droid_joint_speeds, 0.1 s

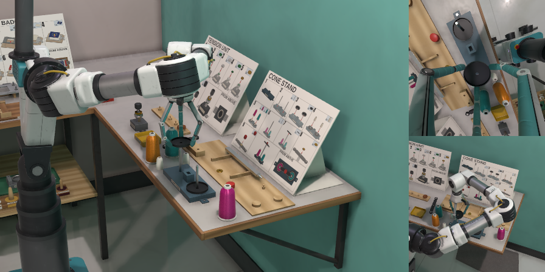R joints 117 45 -110 113 -78 81 114, 457 -128 129, 0 -1 -100, -64 77 -1, 65, tips 0 -39 199, 34 20 199, -34 19 199. Torso joints 272. Base. Camera -213 -1968 1037, 34 84 -41, 93 -38 0

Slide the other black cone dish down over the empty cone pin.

[-0.02, -0.02, 0.00, 0.00, -0.01, -0.01, 0.02, 0.71, 0.000, 0.000, 0.000, 0.000, 0.000, 0.000, 0.000, 0.000, 0.000, 0.000, 0.000, 0.000, 0.00]
